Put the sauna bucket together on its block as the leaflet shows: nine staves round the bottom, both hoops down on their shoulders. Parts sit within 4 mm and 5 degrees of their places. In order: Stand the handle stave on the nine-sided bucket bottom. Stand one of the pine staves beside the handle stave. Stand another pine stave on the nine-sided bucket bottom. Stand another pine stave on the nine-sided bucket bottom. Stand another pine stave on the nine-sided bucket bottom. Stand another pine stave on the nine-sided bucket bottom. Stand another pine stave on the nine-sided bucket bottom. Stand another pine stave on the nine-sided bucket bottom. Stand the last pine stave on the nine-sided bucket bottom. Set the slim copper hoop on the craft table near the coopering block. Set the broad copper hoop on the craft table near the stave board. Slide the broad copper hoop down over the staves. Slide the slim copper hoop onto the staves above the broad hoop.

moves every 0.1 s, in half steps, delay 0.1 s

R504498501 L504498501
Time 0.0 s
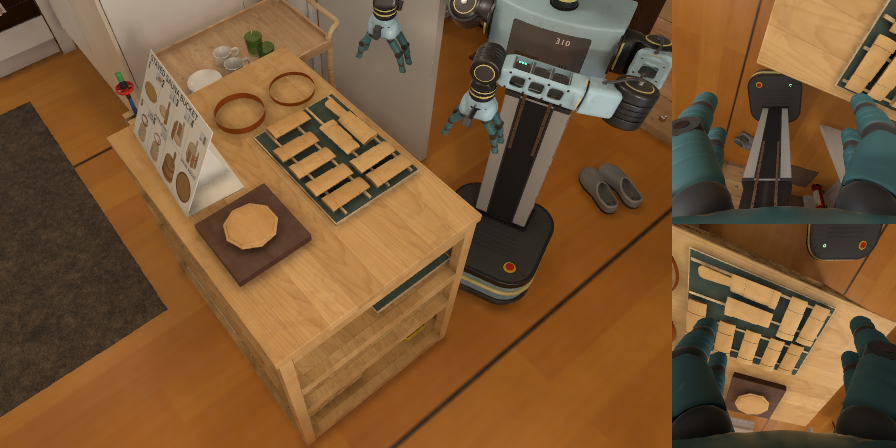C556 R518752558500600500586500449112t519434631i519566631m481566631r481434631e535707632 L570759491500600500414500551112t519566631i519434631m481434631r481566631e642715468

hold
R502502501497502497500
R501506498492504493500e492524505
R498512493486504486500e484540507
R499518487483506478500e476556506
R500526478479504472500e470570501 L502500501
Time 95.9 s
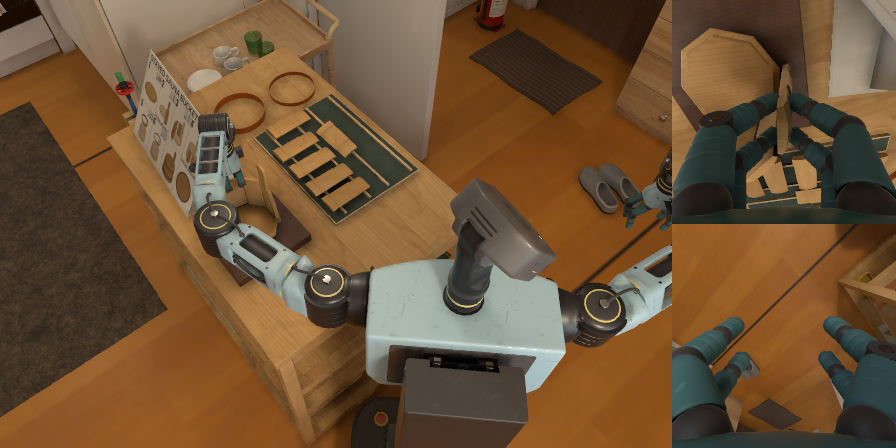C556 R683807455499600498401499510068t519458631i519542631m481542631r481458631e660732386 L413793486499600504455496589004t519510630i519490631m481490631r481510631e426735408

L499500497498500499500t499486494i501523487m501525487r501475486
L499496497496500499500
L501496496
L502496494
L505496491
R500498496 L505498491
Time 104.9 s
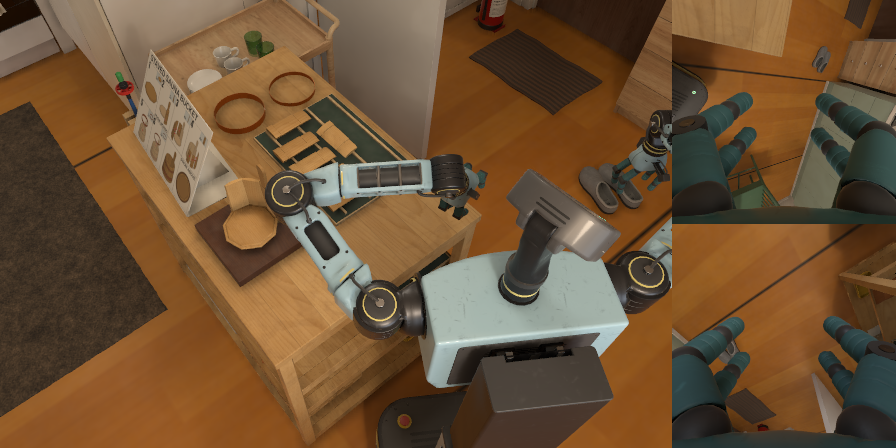C556 R684807488499600498401499489068t519458631i519542631m481542631r481458631e676732413 L560758444533584542553446566054t518535631i519465631m481465631r481535631e464718413

B509454551
B510451554
B511449557
B511447559
B512445561
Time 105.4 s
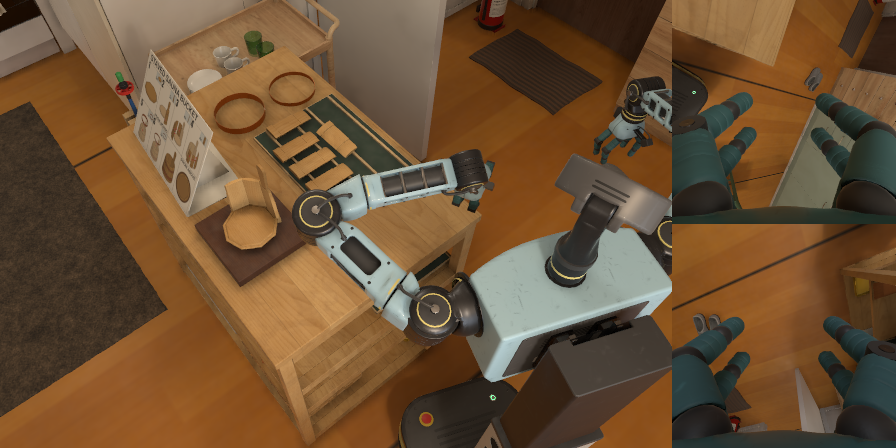C556 R679807517499600498405499469068t519458631i519542631m481542631r481458631e685732441 L565758450524584548539446575054t518535631i519465631m481465631r481535631e477718401

B512443563
B512441565
B513439567
B514438569
B514437570
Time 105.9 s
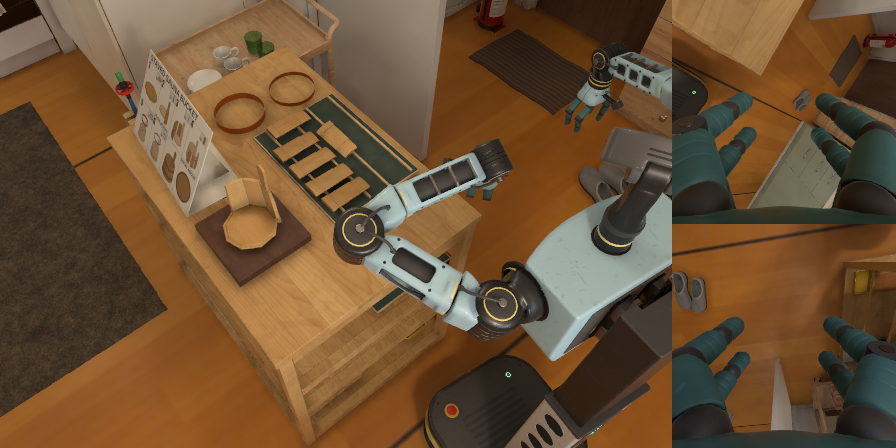C556 R665807550500600498415499448068t519458631i519542631m481542631r481458631e689732478 L570758458512584553520446582054t518535631i519465631m481465631r481535631e496718390

B514436571
B514435572
B514434573
B515433574
B515433574
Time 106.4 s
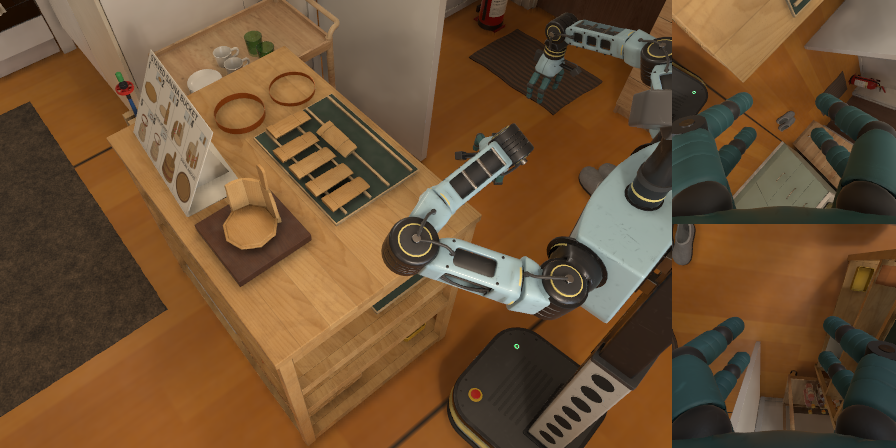C556 R641807582501600498431499427068t519458631i519542631m481542631r481458631e683732518 L574758469498584554498446584054t518535631i519465631m481465631r481535631e520719384

B515433574
B515433574
B515434574
B515434573
B514435572
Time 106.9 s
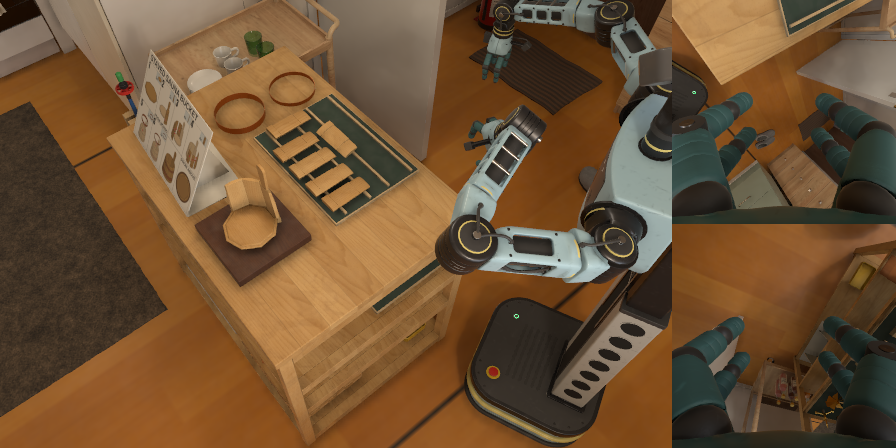C556 R608807608501600498454499411068t519458631i519542631m481542631r481458631e666732557 L574758480484584551475446580054t518535631i519465631m481465631r481535631e545719383

B514435572
B514436571
B514437570
B513439568
B513440566
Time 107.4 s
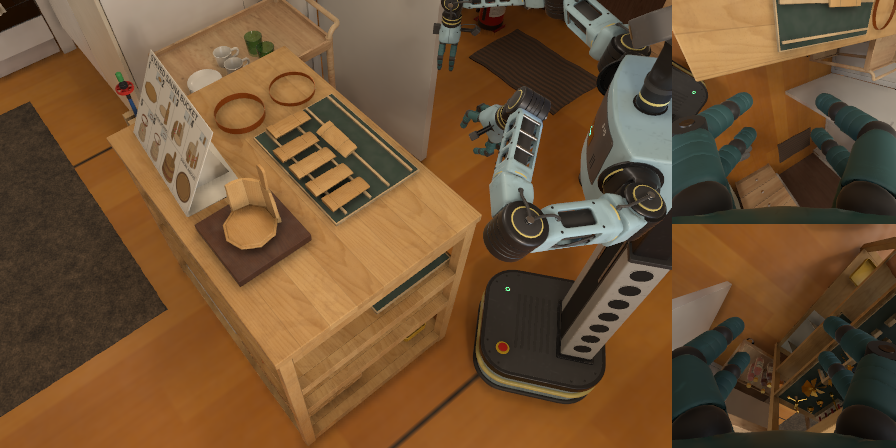C556 R571807623502600498478499402068t519458631i519542631m481542631r481458631e640732589 L572758491471584545455446571054t518535631i519465631m481465631r481535631e569719390

B512442564
B512444562
B511446560
B511448557
B510450555
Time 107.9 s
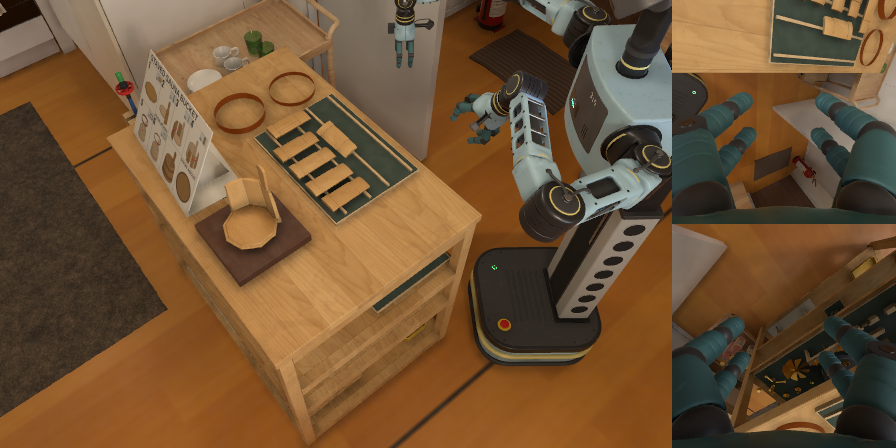C556 R536807627502600499501499400068t519458631i519542631m481542631r481458631e611732611 L567758499461584538440446559054t518535631i519465631m481465631r481535631e588719401

B510453552
B509455550
B508458546
B507461543
B507464540
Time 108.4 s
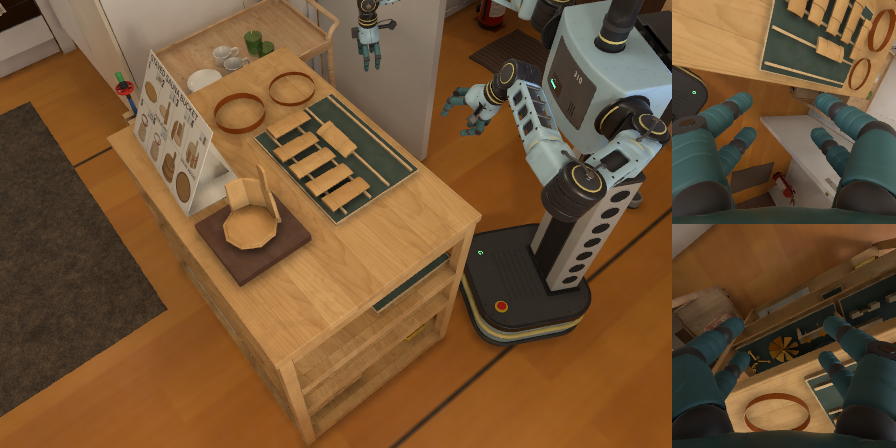C556 R508807626502600499519499402068t519458631i519542631m481542631r481458631e584732623 L562758505455584530430446547054t518535631i519465631m481465631r481535631e601719412

B507467537
B506470533
B505473529
B504476526
B503480522
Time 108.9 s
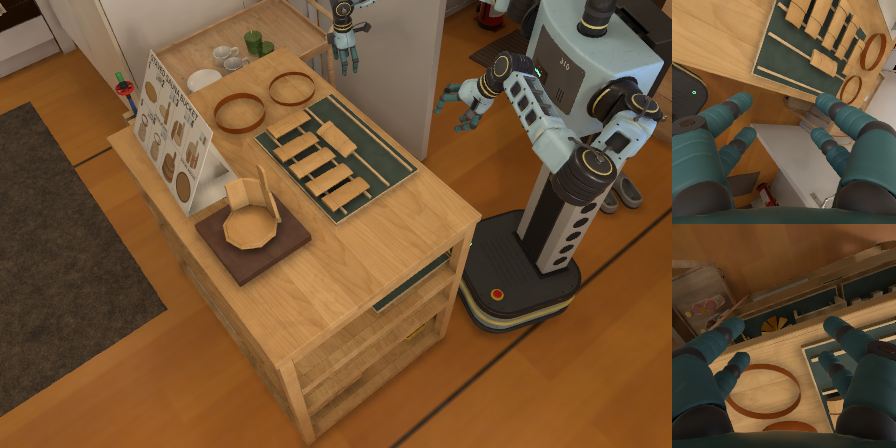C556 R490807621503600499531499405068t519458631i519542631m481542631r481458631e564732629 L558758508452584524425446538054t518535631i519465631m481465631r481535631e609718422

B503484518
B502487514
B501490511
B501494507
hold
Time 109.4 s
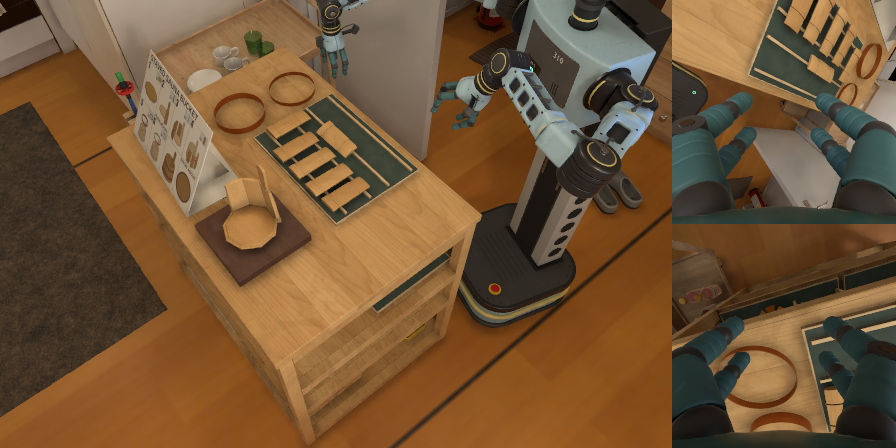C556 R482807619502600500537499407068t519458631i519542631m481542631r481458631e555732631 L556758510450584521423446534054t518535631i519465631m481465631r481535631e612718427

hold
hold
B502499505
B509495518
B519489536
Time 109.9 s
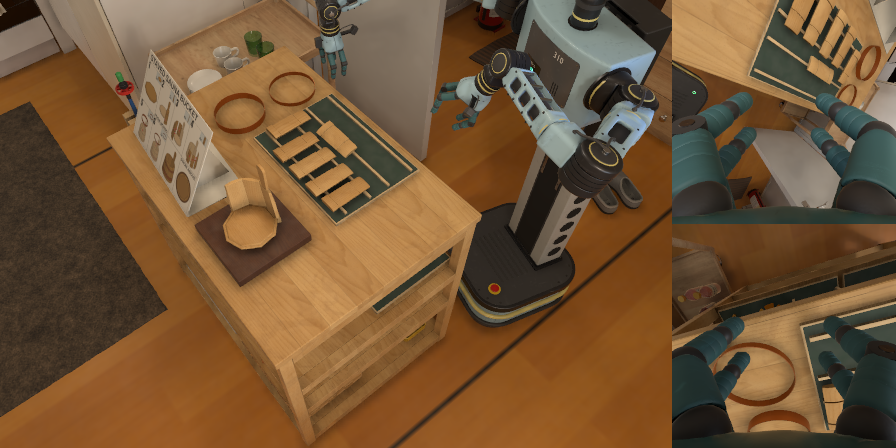C556 R481807617502600500538499407068t519458631i519542631m481542631r481458631e553732630 L557758509450584521423446533054t518535631i519465631m481465631r481535631e612718427

B528485552
B533483561
B534483563
B531484558
B524488546
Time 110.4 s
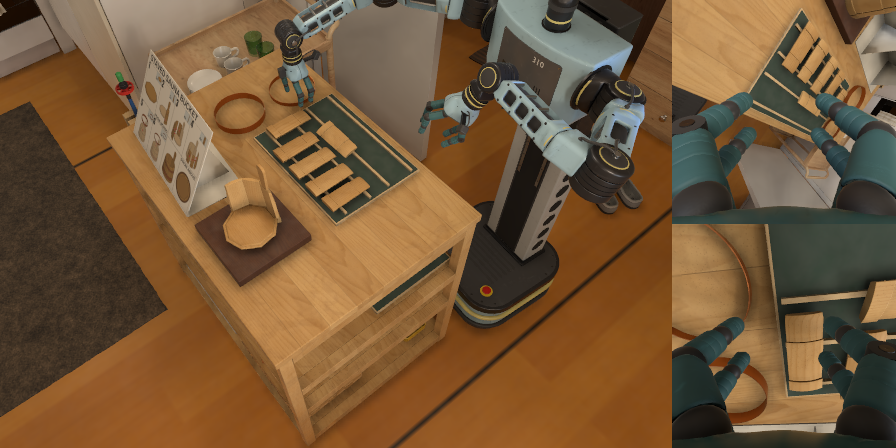C556 R450808583503600500556498417068t519458631i519542631m481542631r481458631e523733612 L546759492447584510417446517054t518535631i519465631m481465631r481535631e618719424

B514493528
hold
hold
hold
hold
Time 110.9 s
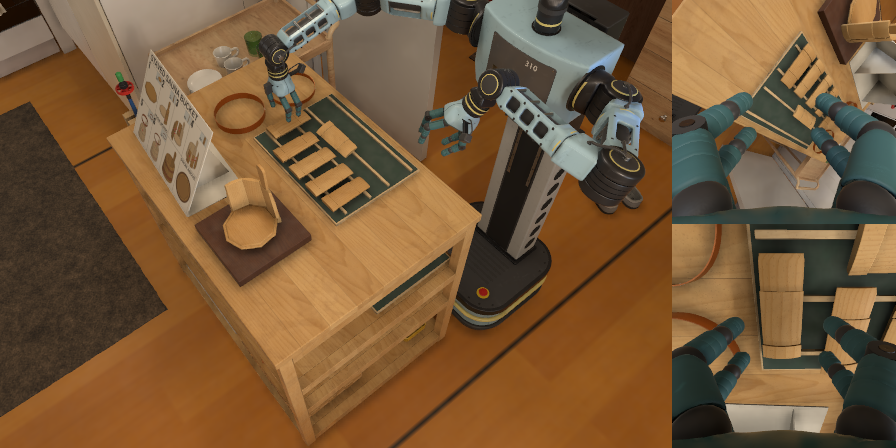C556 R444807570502600500561499421068t519458631i519542631m481542631r481458631e510732602 L546758486446584507417446511054t518535631i519465631m481465631r481535631e622718422

hold
hold
hold
hold
R506510502
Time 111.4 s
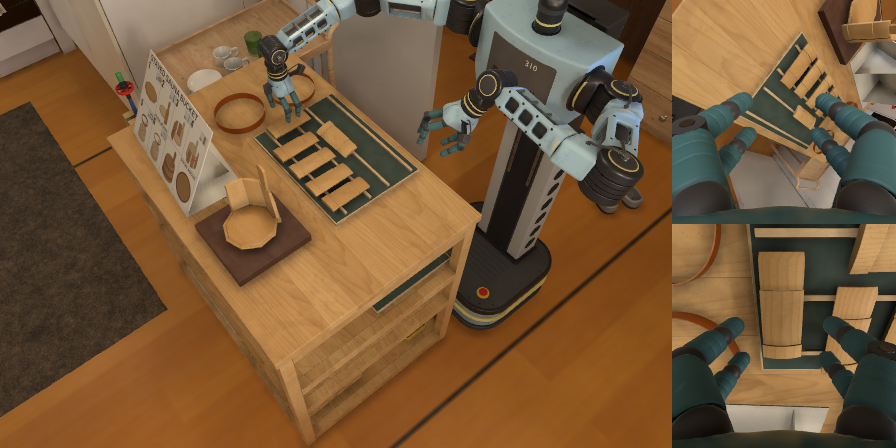C556 R443807570503600500561499421068t519458631i519542631m481542631r481458631e510732602 L545758486446584507417446511054t518535631i519465631m481465631r481535631e621718422

R504524501
R503534503
R503532503
R503522503
hold
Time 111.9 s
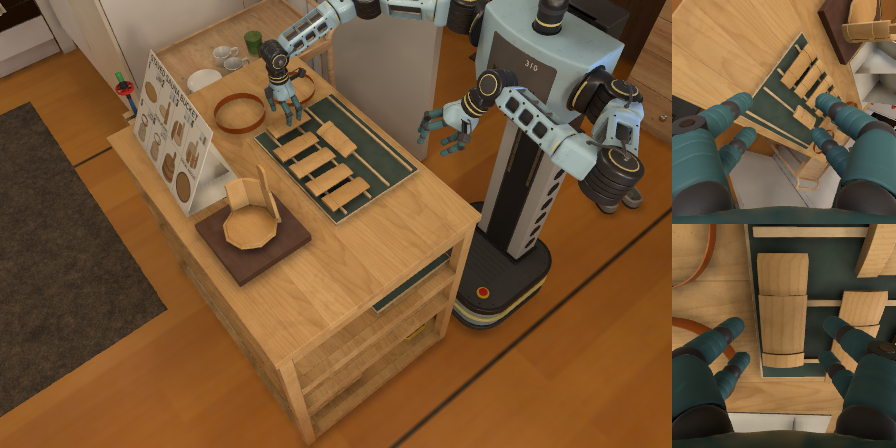C556 R443812571503600500561499421068t519458631i519542631m481542631r481458631e509734601 L545758486446584507417446511054t518535631i519465631m481465631r481535631e621718422

hold
hold
hold
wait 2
R505496498
R504496495
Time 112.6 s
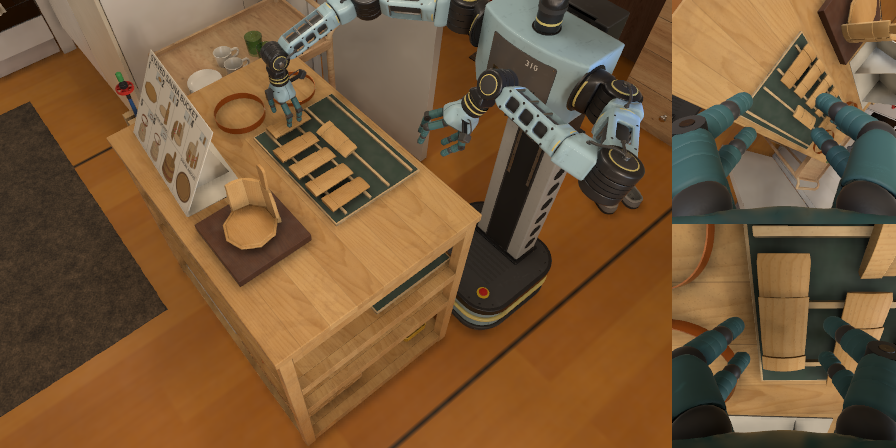C556 R443813571502600500561499421068t519458631i519542631m481542631r481458631e509735601 L545758486446584507417446511054t518535631i519465631m481465631r481535631e621718422

hold
hold
hold
hold
R502512501499502502500
R502526501500502504500
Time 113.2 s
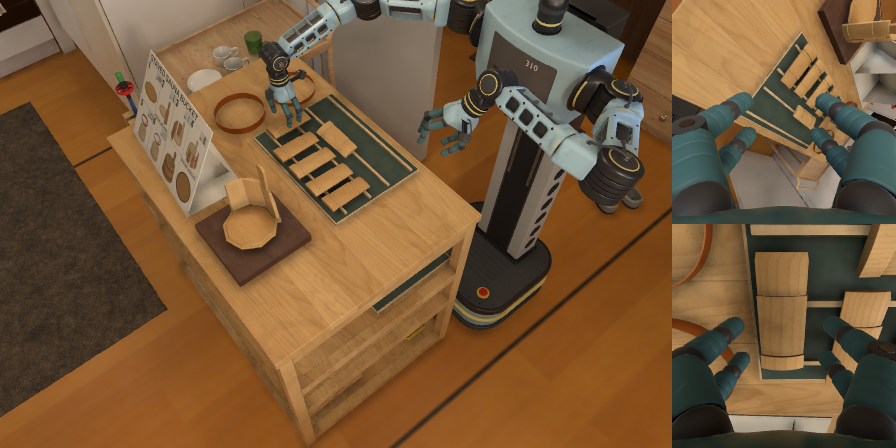C556 R443813570502600500561499421068t519458631i519542631m481542631r481458631e509735600 L545758486446584507417446511054t518535631i519465631m481465631r481535631e621718422

R502540501
R503544499
R503542499
R503538499
R504526500499500502500
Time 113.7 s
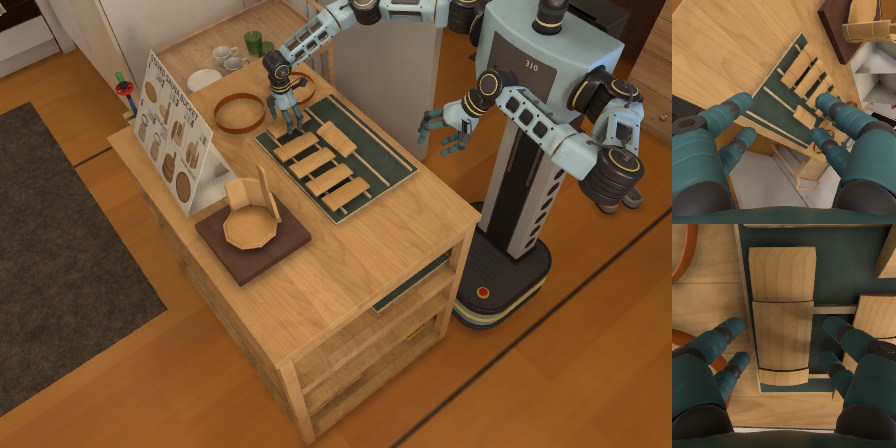C556 R443821570501600500560500420068t519458631i519542631m481542631r481458631e509738599 L545758486446584507417446511054t518535631i519465631m481465631r481535631e621718422

hold
hold
hold
hold
hold
Rt500512500i500488500m500488500r500512500
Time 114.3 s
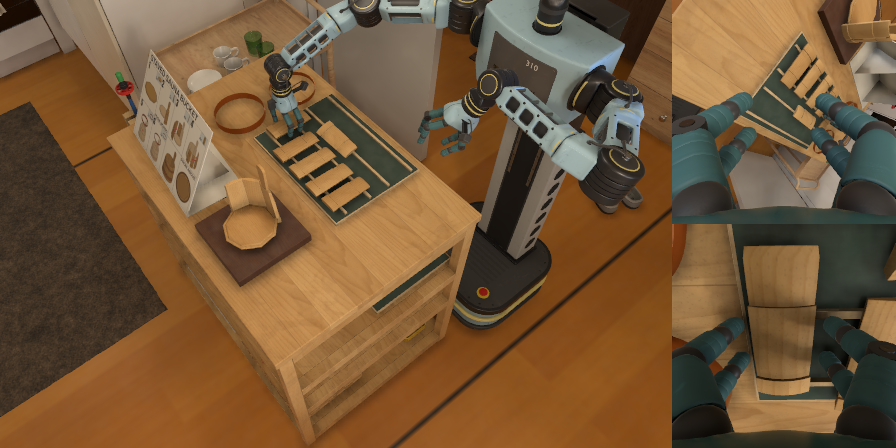C556 R443824570500600500560500420068t519458631i519542631m481542631r481458631e509739598 L545758486446584507417446511054t518535631i519465631m481465631r481535631e621718422

hold
Rm500489500r500511500
Rt500501500i500495500m500500499r500500499
Rt500502499m500496499r500504499
Rt500505499i500493499m500492499r500508499
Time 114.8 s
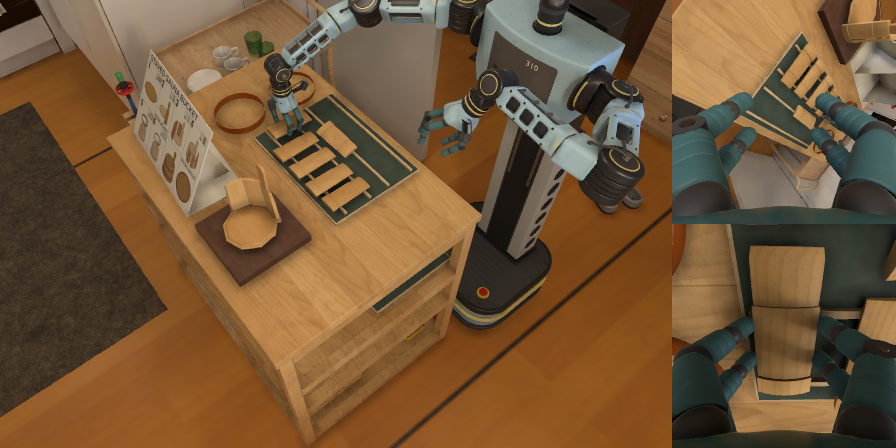C556 R443823570501600500560499420053t519467631i519536631m481536631r481465631e509739598 L545758486446584507417446511054t518535631i519465631m481465631r481535631e621718422

hold
hold
Rr500506499
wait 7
R502482501
R503464499
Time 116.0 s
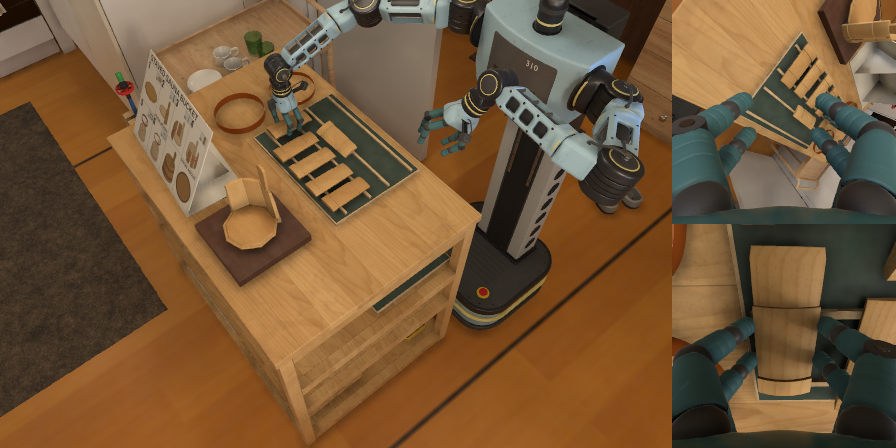C556 R443823570501600500560500420052t519468631i519536631m481535631r481467631e509739598 L545758486446584507417446511054t518535631i519465631m481465631r481535631e621718422

R513442490503504497500
R524426477505508493500
R543416461510514487500
R558410443512518479500 L503498499
R570410430514522475500
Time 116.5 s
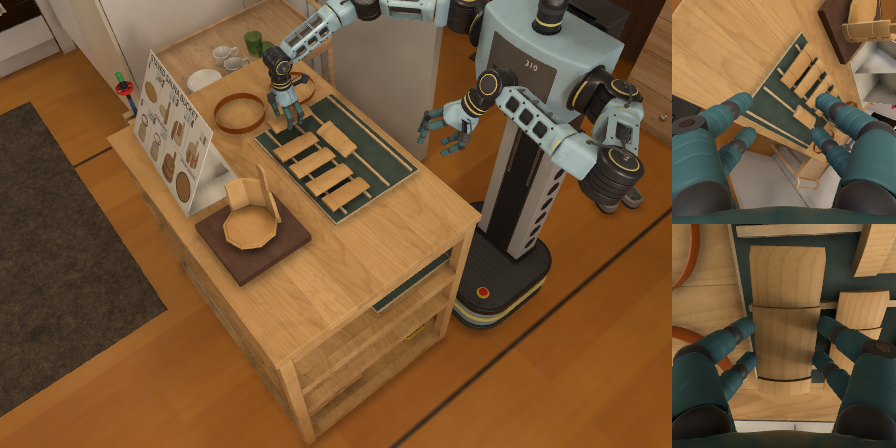C556 R446813568503600502557500418052t519468631i519536631m481535631r481467631e509734601 L545758486446584507417446511054t518535631i519465631m481465631r481535631e621718422

R577414423515524472500
R583422418516524470500e488468453 L502500501
R587432414516524470500
R593442409514524469500
R596454406512526468500
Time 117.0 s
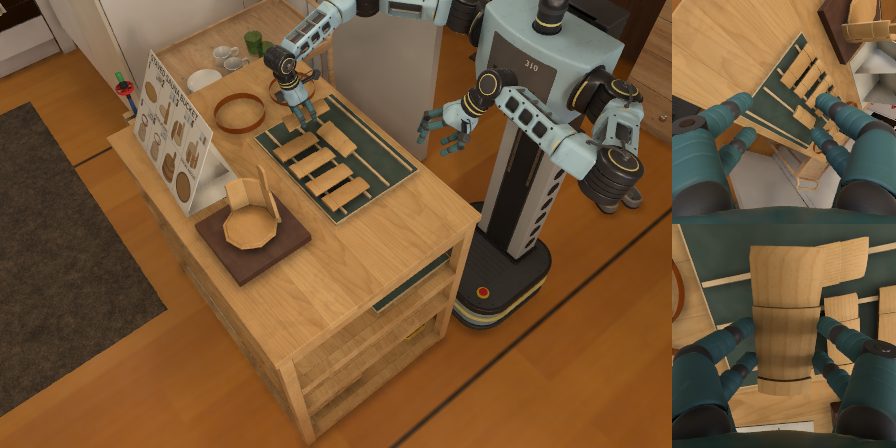C556 R461798554521597510544500410052t519468631i519536631m481535631r481467631e508728595 L545758486446584507417446511054t518535631i519465631m481465631r481535631e621718422

R599462405510526468500
R600470403510526468500 L502498501
R600472403509524467500
R602474402509524467500
R601474404507524466500
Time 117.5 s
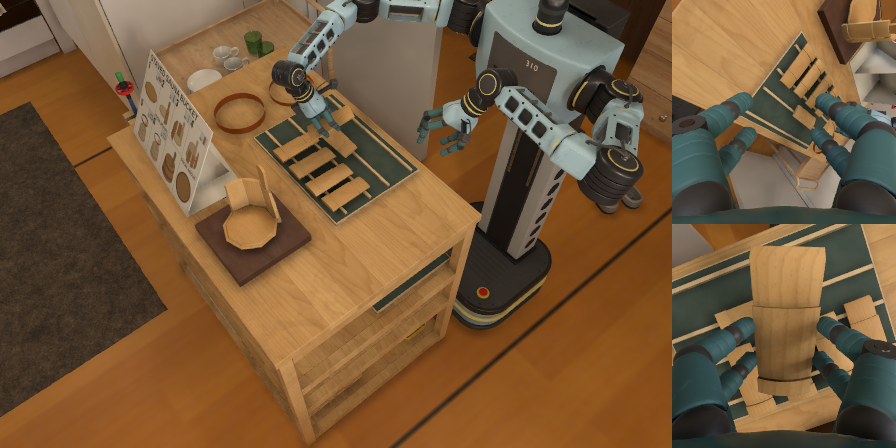C556 R480790536542590512528500404052t519468631i519536631m481535631r481467631e506726586 L545758486446584507417446511054t518535631i519465631m481465631r481535631e621718422

R602474402504526467500
R601474404504526467500
R601474404502526467500e500508455
R601474404502524467500e502506451
R601474404500524466500e503510458
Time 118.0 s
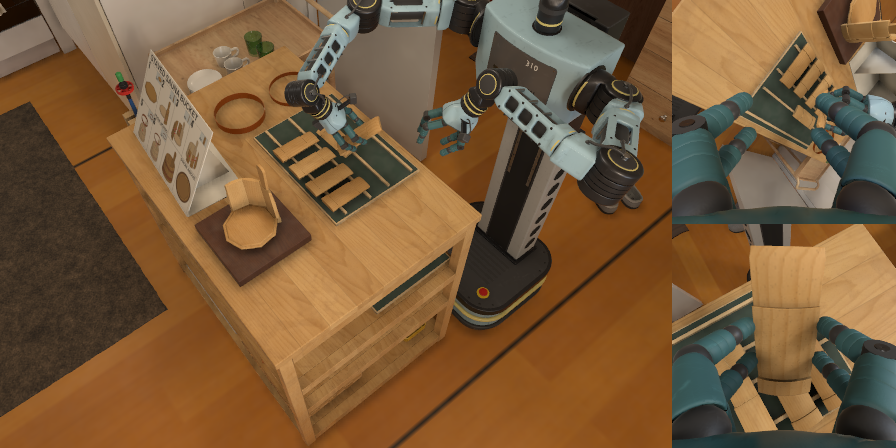C556 R499785517562578508512501401052t519468631i519536631m481535631r481467631e506728577 L545758486446584507417446511054t518535631i519465631m481465631r481535631e621718422

R601476404500526466500 L502498501
R601476406498526465500
R597476411497526469500 L501498503500502500500
R587478418496524471500
R571482433496520477500
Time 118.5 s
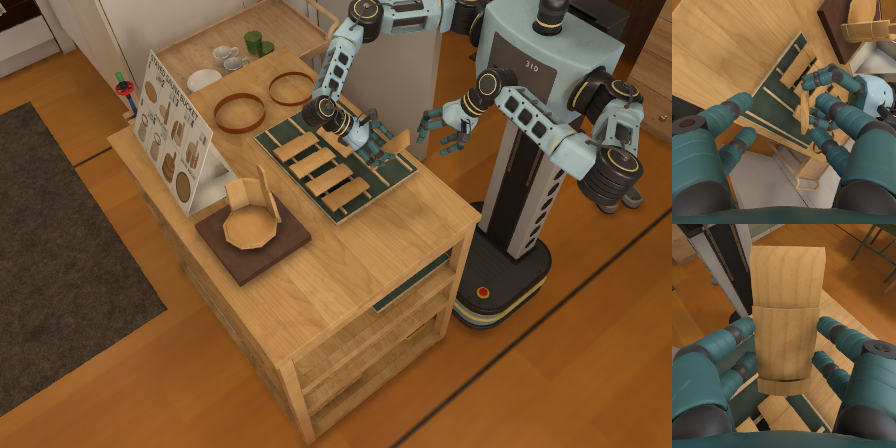C556 R519780498577563497495501400052t519468631i519536631m481535631r481467631e506730569 L545758486446584507417446511054t518535631i519465631m481465631r481535631e621718422

R554486450496514481500
R533490470
R518494486
hold
hold
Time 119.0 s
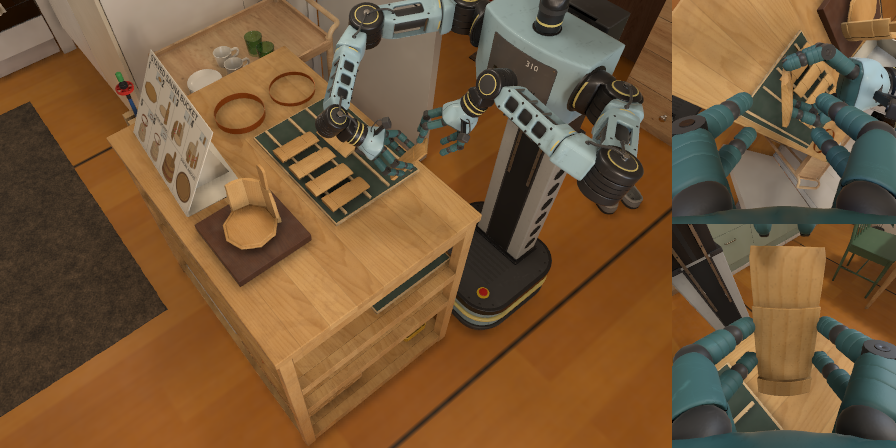C556 R529778489583554489487501401052t519468631i519536631m481535631r481467631e507732566 L545758486447584507417446512054t518535631i519465631m481465631r481535631e621718422

hold
hold
hold
hold
R501500503 L501498503
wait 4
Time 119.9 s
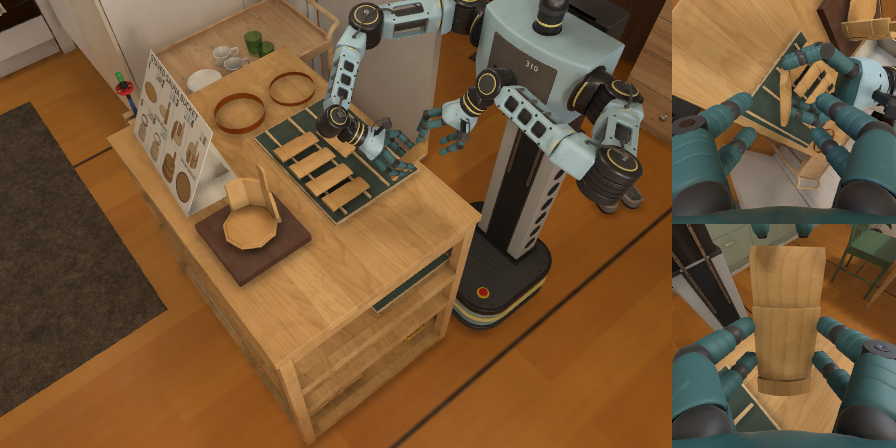C556 R529778489584554488486500401052t519468631i519536631m481535631r481467631e507732567 L544758487447584507417446512054t518535631i519465631m481465631r481535631e620718423

L494512498504500500500t500495500i500505500m500505500r500495500
L484526496506500500500
L475538497t500495500i500505500m500505500r500495500
L475542499t500495500i500505500m500505500r500495500
L480534503502500501500t500495500i500505500m500505500r500495500
L488522504t500495500i500505500m500505500r500495500
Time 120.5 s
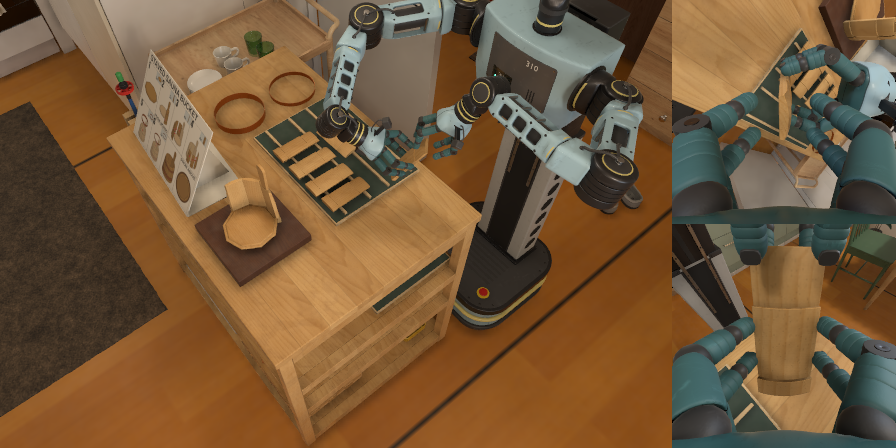C556 R529778489584554488486500401052t519468631i519536631m481535631r481467631e507733567 L541763486447584510417446510043t518529631i519470631m481470631r481530631e619721422

Lt500495500i500506500m500505500r500495500
Lt500495500i500506500m500505500r500495500
Lt500495500i500506500m500505500r500495500
Lt500495500i500506500m500505500r500495500
Lt500495500i500506500m500505500r500495500
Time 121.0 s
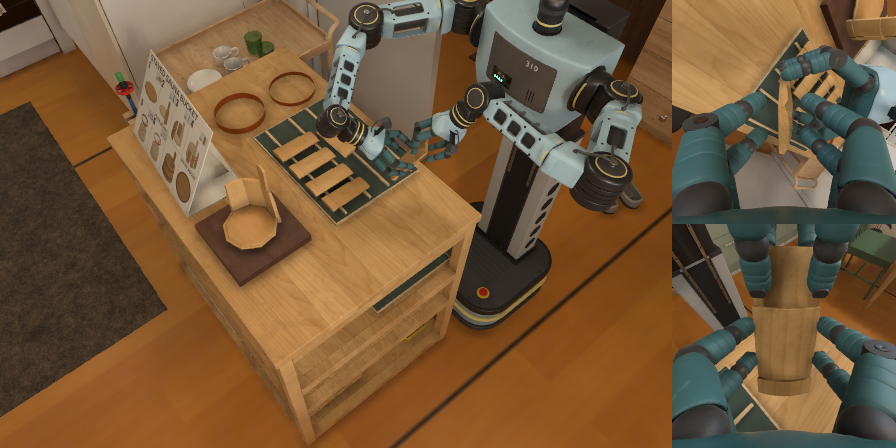C556 R529778489584554488486500401052t519468631i519536631m481535631r481467631e507732567 L539766486447584510417446510028t518522631i519478631m481477631r481523631e618723423

Lt500495500i500506500m500505500r500495500
Lt500495500i500506500m500505500r500495500
Lt500495500i500506500m500505500r500495500
Lt500495500i500506500m500505500r500495500
Lt500495500i500506500m500505500r500495500
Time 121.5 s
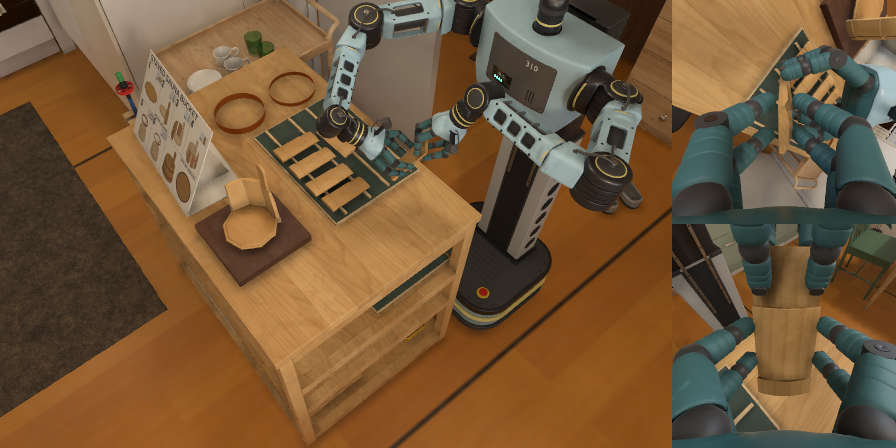C556 R529778489584554488486500401052t519468631i519536631m481535631r481467631e507732567 L539766486447584510417446510012t518514631i519486631m481484631r481516631e618723423

Lt500497500i500506500m500505500r500495500
Lt500501500i500501499m500505500r500495500
Lm500503500r500499500
Lt500492497i500512495m500509496r500491496
Lt500486494i500521490m500517491r500482491
Lt500482492i500527486m500524486r500475486
Rt500503500i500495500m500494500r500505500 Lm500523487
R504496501t500501500i500498500m500498500r500502500 Li500525486
R504494501t500499500i500501500m500501500r500499500 L504494501
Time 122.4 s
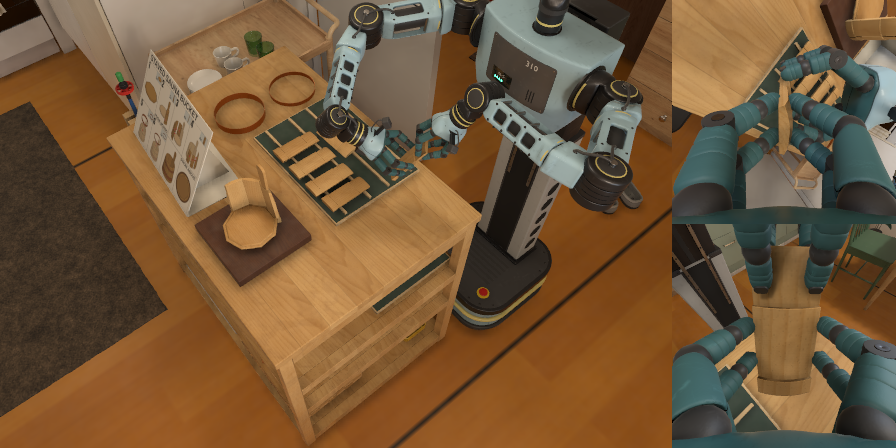C556 R529778489584554488486500401052t519468631i519536631m481535631r481466631e507732567 L539766486447584510417446510004t519510631i519491631m481490631r481511631e618723423

R504492501t500497500i500503500m500503500r500497500 L504492501m500522488
R500488500t500495500i500505500m500505500r500495500 L502490501
R488482504t500490500i500508500m500508500r500492500 L502490501
R472474506t500492500i500504500m500505500r500494500 L503490499500498500500
R451472515501498503500t500495500m500502500 L511484494500496500500
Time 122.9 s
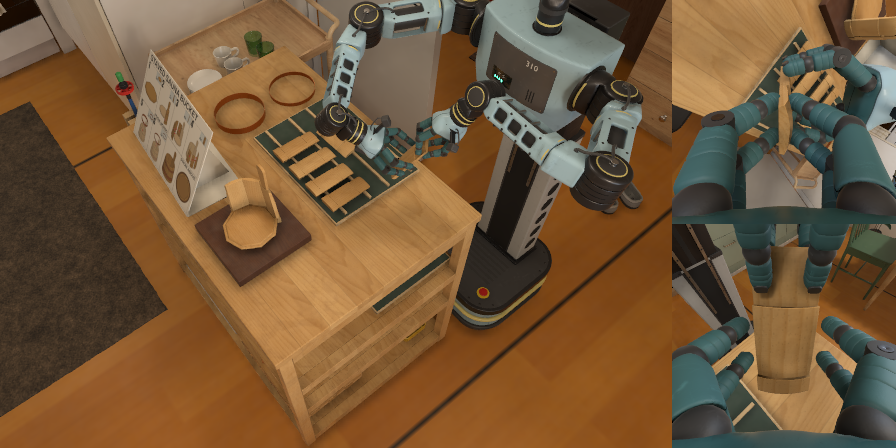C556 R528776489584554488486500401065t519460631i519542631m481541631r481460631e507732567 L539764486446584510417446510004t519510631i519491631m481490631r481510631e618723423

R432478525501494509500t500499500 L520480482499490497500
R419496544502486518500 L529478458498478495500
R410516562503478527500 L537480433499466491500
R407530575502474533500 L541482415500458489500
R402536582503472537500 L544484408501454487500e555486485
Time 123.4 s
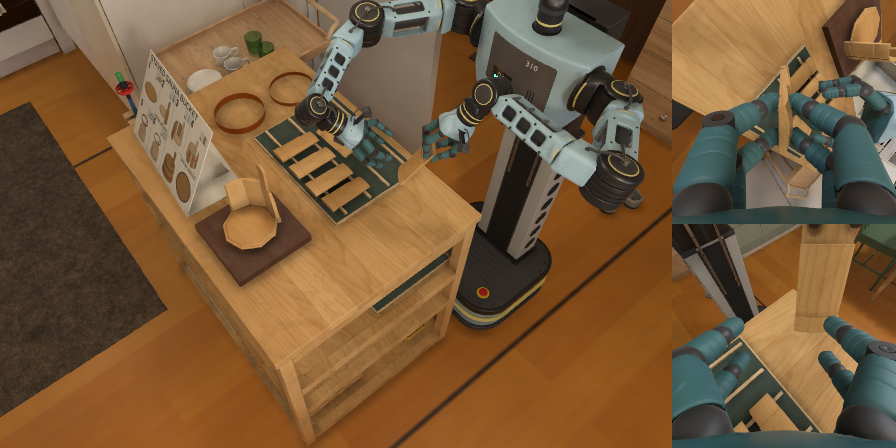C556 R513774496579561494493499400069t519458631i519542631m481542631r481458631e507730566 L544761479448585503415448499004t519510631i519491631m481490631r481510631e622721421

R400538586500470539500 L544484403501452485500
R400540588499468540500 L544484403501450485500
R400542588497468540500 L544484403501450485500
R400540586497470540500 L544484403501448485500
R400540586496470539500 L545486401503448486500
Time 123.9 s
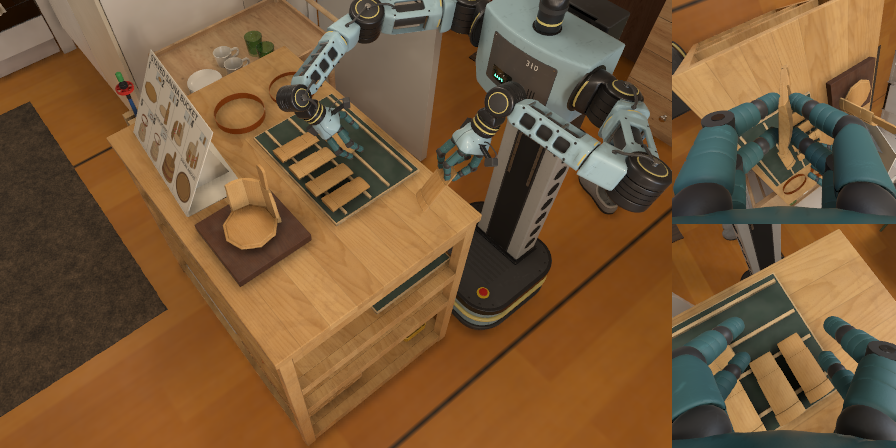C556 R493783512561579507513499401069t519458631i519542631m481542631r481458631e507728568 L552758460457590489415456471004t519510631i519491631m481490631r481510631e634719418

R400540588493470540500 L543486401503450486500
R401542590493468540500 L543486401505450487500
R401542588491468539500 L543484401505450487500r500477488
R401542588489468539500 L545484401507450488500
R401544588487470538500 L545484401507450488500e537498499
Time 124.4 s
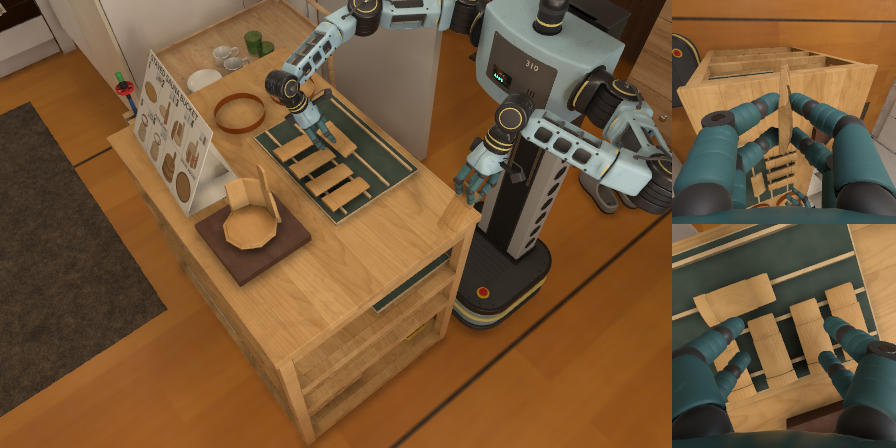C556 R472791529537592512533499406069t519458631i519542631m481542631r481458631e506728574 L561755440471594480427465442004t519510631i519491631m481490631r481510631e643720417

R405550585485470539500 L545486401508450490500
R411558579483470538500 L545486401508448490500
R430572565481468538500 L543484399508448490500
R449580549483470534500e508520552 L543484399510448491500
R471576532485476528500e506520541 L543486399510450491500
